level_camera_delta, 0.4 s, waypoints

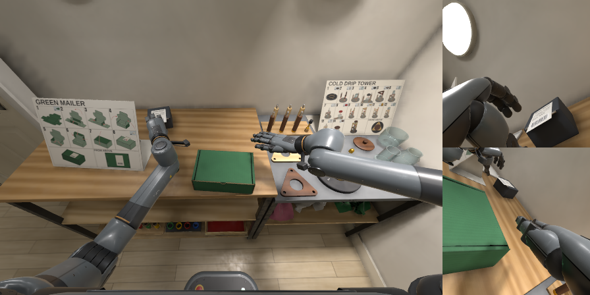R 198 522 410, -12 99 12, -65 -17 74, 28, tips 58 103 74, 33 142 97, 6 153 101, -22 144 97. L -276 510 565, -31 71 63, 32 70 -63, 57, tips 16 -9 124, 27 -81 125, 6 -84 125, -16 -81 121. Base. Head 0 49. Camera 1435, 0 75 66, 100 0 0

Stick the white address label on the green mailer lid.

R500500500500500500501t500500500i500500501m500501499r500499500 L481516541508498504486t500492500i500506500m500508500r500506500 B500500500
